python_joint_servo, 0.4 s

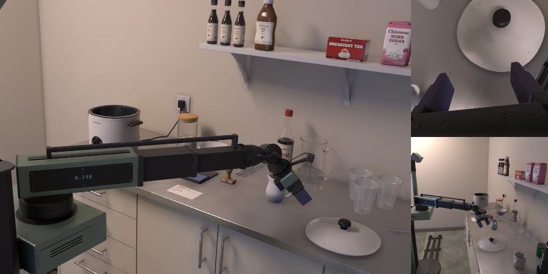R joints 34 147 147 -19 -52 -154, 698 -485 126, 38 -55 -74, -80 -59 3, 90. Torso joints 701. Base. Camera -626 -963 737, 79 53 -30, 57 -82 5
arm.servo_j([0.585, 0.147, 0.147, -0.325, -0.900, -2.691])
arm.gripper.move(0.090)
torso.move(0.701)
base.move(0.000, 0.000, 0.000)

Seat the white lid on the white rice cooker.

arm.servo_j([0.693, 0.189, 0.189, -0.230, -0.915, -2.782])
